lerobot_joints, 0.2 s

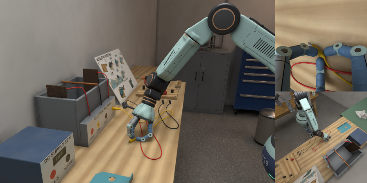R joints 18 41 95 62 39 60, 573 -55 6, 35 44 -83, -51 -65 -56, 15, tips 0 -16 132, 14 7 132, -14 6 132. Torso joints 263. Camera 516 731 470, 5 -95 -31, -100 -6 1
{"j1.pos": 17.7, "j2.pos": 41.0, "j3.pos": 95.4, "j4.pos": 62.0, "j5.pos": 39.3, "j6.pos": 60.2, "grip.pos": 10, "thumb_x.pos": 0.0, "thumb_y.pos": -15.6, "thumb_z.pos": 132.4, "index_x.pos": 14.1, "index_y.pos": 6.6, "index_z.pos": 132.1, "middle_x.pos": -14.0, "middle_y.pos": 6.0, "middle_z.pos": 131.6, "t1.pos": 262.6}

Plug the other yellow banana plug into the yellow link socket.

{"j1.pos": 17.6, "j2.pos": 41.5, "j3.pos": 95.2, "j4.pos": 62.5, "j5.pos": 39.2, "j6.pos": 59.8, "grip.pos": 6, "thumb_x.pos": 0.0, "thumb_y.pos": -14.4, "thumb_z.pos": 132.4, "index_x.pos": 10.0, "index_y.pos": 5.9, "index_z.pos": 132.2, "middle_x.pos": -10.8, "middle_y.pos": 6.1, "middle_z.pos": 132.3, "t1.pos": 262.3}
